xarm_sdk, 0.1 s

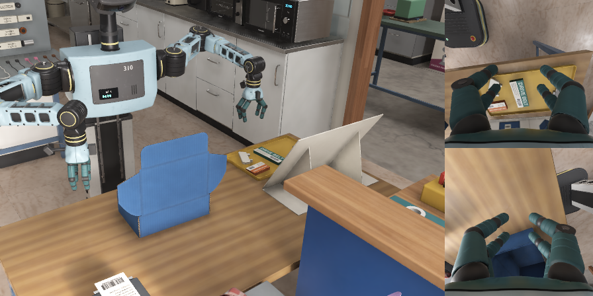R 421 -237 159, -1 1 -100, -94 34 1, 30, tips 19 -23 131, 19 23 131, -19 25 132, -19 -25 131. L 179 544 134, 0 1 -100, 4 100 1, 66, tips 19 41 131, 19 -41 131, -19 -41 131, -19 41 131. Base. Camera 1642 -498 890, -76 47 -45, 51 86 3
right.set_servo_cartesian([421.1, -237.4, 158.8, 179.6, 0.2, -109.9])
right.set_gripper_position(232)
right.move_thumb(18.6, -23.2, 131.2)
right.move_index(18.6, 23.5, 131.2)
right.move_middle(-18.6, 25.2, 131.5)
right.move_ring(-18.6, -24.5, 131.3)
left.set_servo_cartesian([179.2, 544.3, 134.2, 179.7, -0.2, 177.8])
left.set_gripper_position(500)
left.move_thumb(18.6, 41.1, 131.4)
left.move_index(18.6, -40.9, 131.3)
left.move_middle(-18.6, -40.6, 131.5)
left.move_ring(-18.6, 40.8, 131.4)
base.move(0.0, 0.0, 0.0)

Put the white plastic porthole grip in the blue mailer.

right.set_servo_cartesian([419.5, -236.2, 159.9, 179.7, 0.1, -109.9])
right.set_gripper_position(198)
right.move_thumb(18.6, -22.2, 131.2)
right.move_index(18.6, 22.5, 131.2)
right.move_middle(-18.6, 22.2, 131.5)
right.move_ring(-18.6, -21.5, 131.3)
left.set_servo_cartesian([177.8, 545.4, 133.7, 179.8, -0.2, 177.8])
left.set_gripper_position(510)
left.move_thumb(18.6, 41.1, 131.5)
left.move_index(18.6, -41.6, 131.4)
left.move_middle(-18.6, -41.4, 131.6)
left.move_ring(-18.6, 41.5, 131.5)
base.move(-17.0, 16.5, -5.2)
